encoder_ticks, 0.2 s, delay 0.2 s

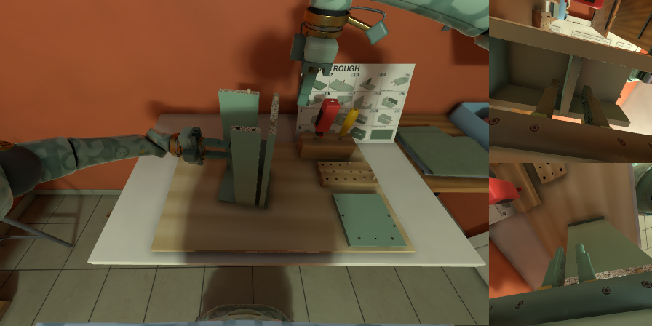R joints 115 27 -91 82 -116 120 -65, 528 -129 336, 2 2 -100, -99 16 -1, 17. L joints 82 34 -107 70 -9 76 125, 511 51 179, -15 -99 0, -1 1 100, 35. Torso joints 325. Base. Head 0 50. Camera 148 -1 556, 64 0 -77, 0 -100 0
3358,2350,1013,2985,725,3414,1312,17,2975,2433,826,2839,1944,2907,3474,35,325,0,0,2048,2050,2617

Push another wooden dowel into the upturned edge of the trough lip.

3277,2481,1003,3057,693,3345,1261,17,2978,2432,821,2838,1948,2909,3471,35,325,0,0,2048,2050,2617
